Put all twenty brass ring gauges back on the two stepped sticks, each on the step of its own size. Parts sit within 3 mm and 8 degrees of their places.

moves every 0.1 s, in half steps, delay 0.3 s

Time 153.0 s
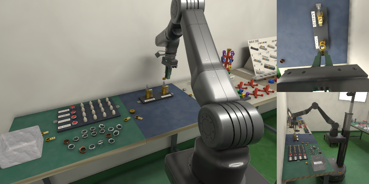C528 R544609500492600497462500592013e544506421

hold
R500502497
R502516499
R504532499503500500500
R503544500
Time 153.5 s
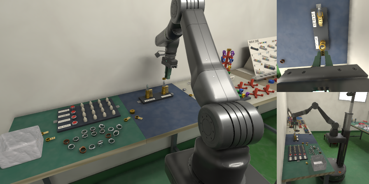C528 R544609500492600497462500592013e544505421

R500548497
R499538498
R499522498
R500510497
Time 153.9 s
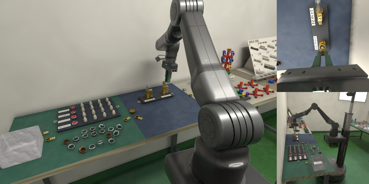C528 R544615500492600498462499592013e544508423

R500504497500500500511
hold
hold
hold
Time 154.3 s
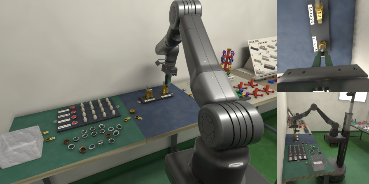C528 R544621500492600498462499592013e544511425

hold
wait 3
R499480498
R499460498
R498440494
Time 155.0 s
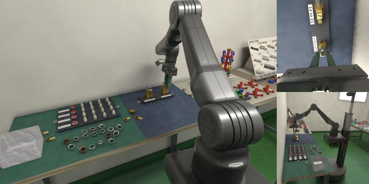C528 R544621500492600498462499592024e544511425

R495434489500502500500
R489448481500508500500
R483470473500514500500
R477486467500524500500
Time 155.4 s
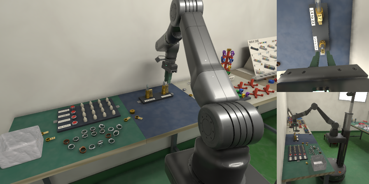C528 R544614500492600498462499592024e544507422

R474492460500532500500
R468500452499536498500
R464504447498536501500
R462508444500536500500
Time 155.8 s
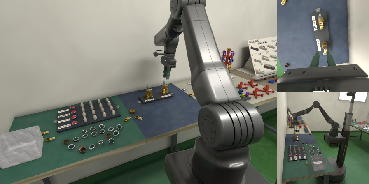C528 R541606495492600499472499596024e543500416

R461512439500536500500
R455516434500534500500
R451518429500534500500
R450522423500532500500
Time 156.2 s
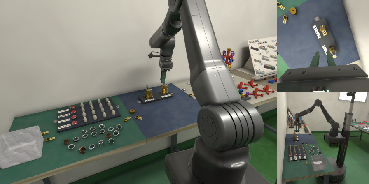C528 R534607486491600500495499600024e539494409

R447526420498530501500
R446530418498526501500
R445532416500524500500
R444538415500520500500
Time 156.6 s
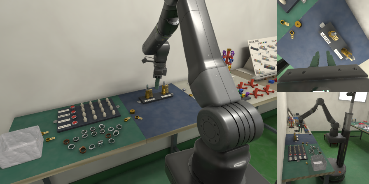C528 R522612470492600503524499597024e534489401

R444542415500516500500
R447546420500510500500
R453548428
R466544446498502501500
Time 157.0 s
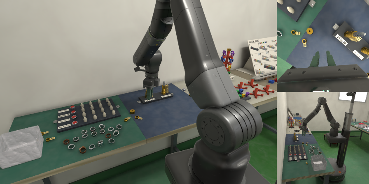C528 R510619452493600504541499591024e526487395

R480536465
R492526481
R497516492
R500506497
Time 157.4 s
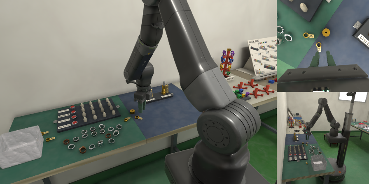C528 R501628438493600504545499589024e516490392

R502500499
hold
hold
hold
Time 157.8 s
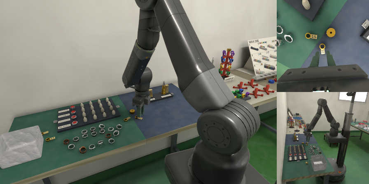C528 R498634435493600504546500589024e513492393

hold
hold
R504500499
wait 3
R502510496
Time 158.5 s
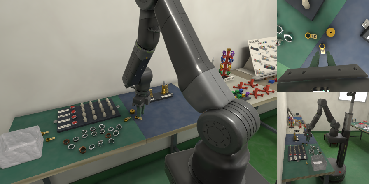C528 R499634435493600504546500589024e513492394

R502520496501500502500
R503522498
R502516499
R502512499
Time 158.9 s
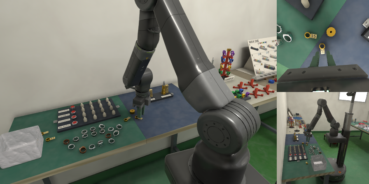C528 R499636435493600504546500589024e513493394

R500506500
hold
hold
R503498498500500500476
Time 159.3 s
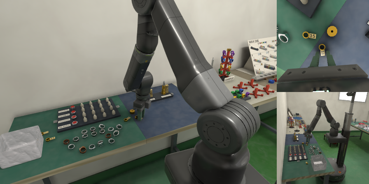C528 R499639435492600504546500589024e511495396

hold
hold
hold
hold
hold
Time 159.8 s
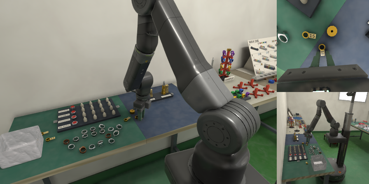C528 R499639435492600504546500589020e511495397

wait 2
R500480500
R502460503
R505434514500496500500
R510418527500492500500
R516422543500482500500
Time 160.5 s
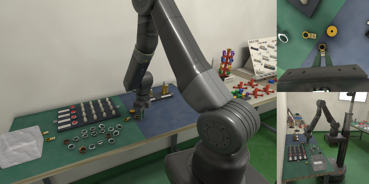C528 R499638435492600504546500589013e512494396

R517436552500470500500
R518452556500464500500
R519462558500464500500
R520468559500464500500
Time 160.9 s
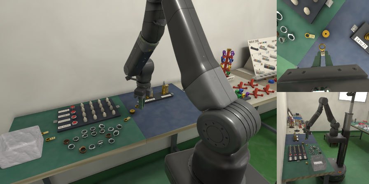C528 R501623441492600504539500592013e520486390

R519472560502464499500
R520476562502462499500
R521478564500462500500
R522480568500464500500
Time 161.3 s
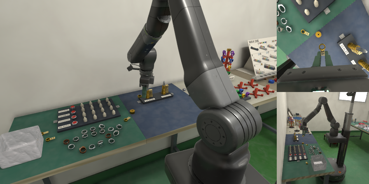C528 R505614454491600501513500599013e525486393

R522484572500464500500
R525488576500466500500
R525492576501470502500
R521496566503478500500
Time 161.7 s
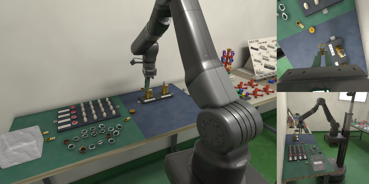C528 R509609468492600499485500599013e528490400

R517502552502488499500
R511506532500494500500
R504506516
R502504503
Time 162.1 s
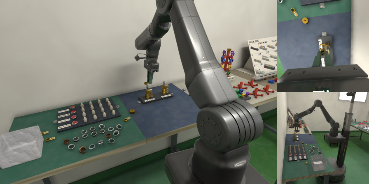C528 R514607484492600497464500593013e530497409

R502500499
hold
hold
hold
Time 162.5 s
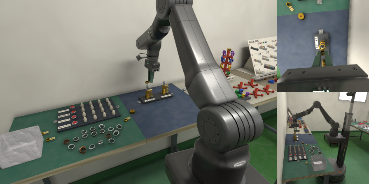C528 R516609489492600497462500592013e531500413

hold
R499498498
hold
R499498498
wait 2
R503516498
R507534500502502499500
R506546501
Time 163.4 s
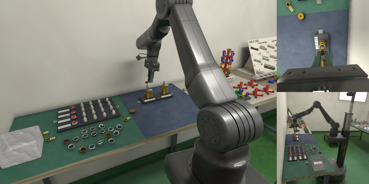C528 R515609489492600497462500592013e530500413

R503548498500500500500
R500538497
R500522497
R500510497
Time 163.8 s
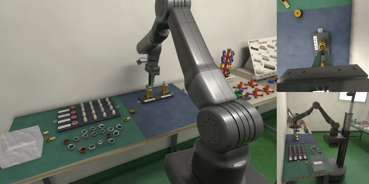C528 R516617489492600497462500593013e530503415

R500504497500500500511
hold
hold
hold
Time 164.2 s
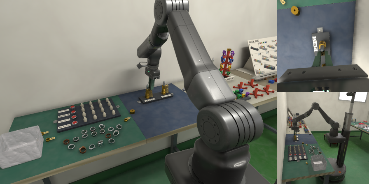C528 R516621489492600497462500593013e529506417

hold
hold
R506482501
R511464502
R530448503
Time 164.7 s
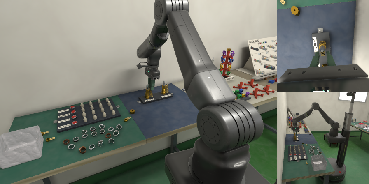C528 R516622489492600497462500593024e529506417

R549444507500502500500
R575454508500504500500
R595470508500508500500
R606490510500510500500
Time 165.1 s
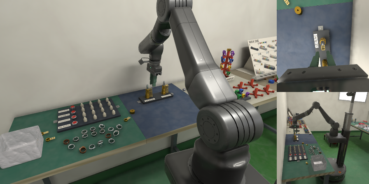C528 R521614490492600497462500593024e531503416

R607504512500510500500
R606518510500508500500
R605524509500508500500
R602528508502508499500
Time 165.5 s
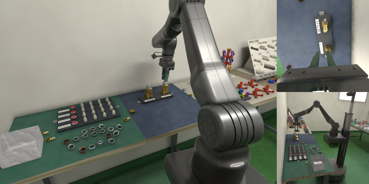C528 R541609492492600498468500595024e542499415

R600534509502508499500
R599540508500508500500
R595546506500506500500
R585552505502504499500
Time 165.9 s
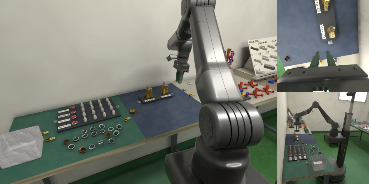C528 R563614494492600498474499596024e553502419

R572554505
R551548503499502498500
R530536501
R512524499
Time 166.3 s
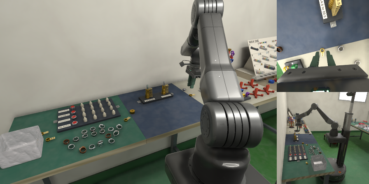C528 R583625496491600499478499597024e564510425

R503514498
hold
hold
R499498498
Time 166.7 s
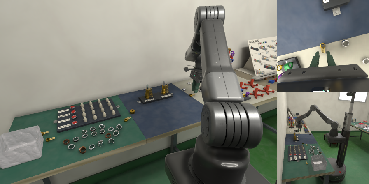C528 R589632496492600498478500598024e569516429

hold
R499498498500500500526
R494498495500496497500
R486498490498490494500
R485498489496484491500
R487500489493480487500
R490502490494476485500
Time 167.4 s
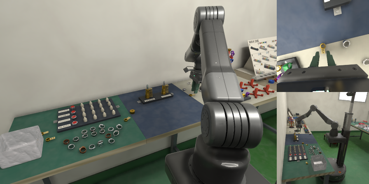C528 R589633496492600498477500597024e568517429

R493504490494476482500
R494506492497480485500
R495508493497486490500
R495510496498492494500
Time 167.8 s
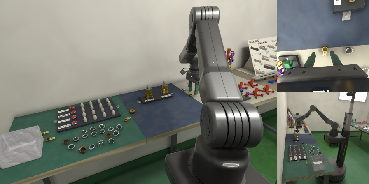C528 R586634494502600493464507593050e564517429

R495514496
R498512497
R500508497
hold
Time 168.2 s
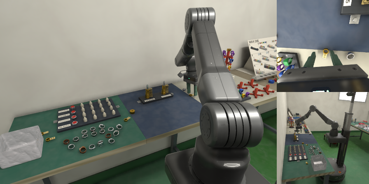C528 R585636493511599492454513588050e560518430

hold
R499498498500500500460
R499498498500500500460
R498498497500500500460
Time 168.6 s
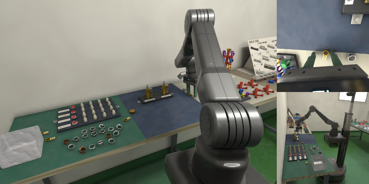C528 R585638493511599491454513588050e560519431

hold
R499498498500500500460
R499498498500500500473
R500500497
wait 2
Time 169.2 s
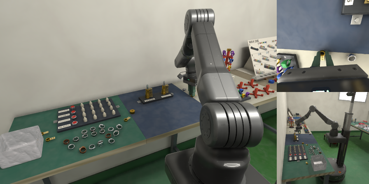C528 R585638493511599491454513588016e560519431

hold
hold
hold
R499498498500500500540
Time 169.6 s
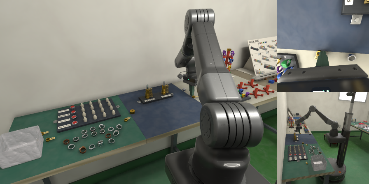C528 R585638493511599491454513588000e560519431

R499498498500500500540
R499500498502500499540
R499498498503500500540
R499498498500500500540
R500498497500500500533
hold
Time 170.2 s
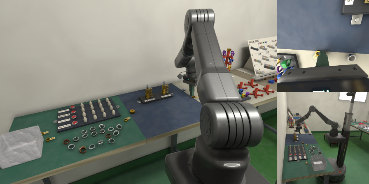C528 R585638493511599492454512588006e560519431

hold
R499494498
R499486498
R499478498
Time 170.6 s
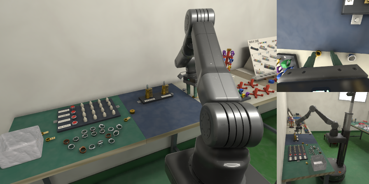C528 R585638493511599492454512588049e560519431

R499474498
R499476498
R499482498
R500490497
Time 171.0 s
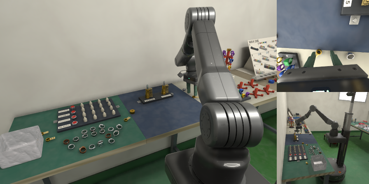C528 R585636493511599492454512588049e560517430

hold
hold
hold
R505498494501504502474
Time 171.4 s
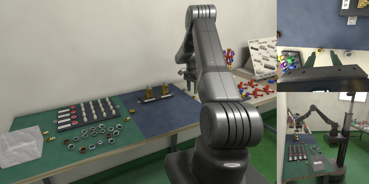C528 R585632493511599492454512588049e560515429

R512498489500512503500
R515498487501520504500
R513498488502528506500
R512498489503532508500
R510500490504534509500
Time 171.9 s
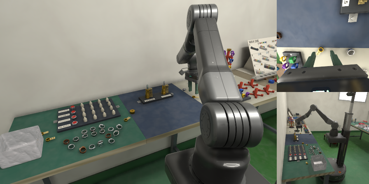C528 R587632492509599491458512590049e561515428

R509500491506536508500
R509500491506536508500
R507502493506536508500
R505504494506536505500
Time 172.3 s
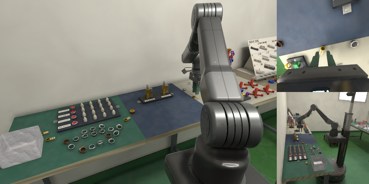C528 R590632490501600493482507598023e565514427

R505506494506534505500
R504506495506530505500
R504508495505524504500
R504512495504516502500
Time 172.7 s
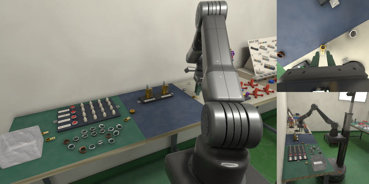C528 R591633489495600497506503600023e569512426

R505518497
R502520496
R500516497
R500508497500500500500
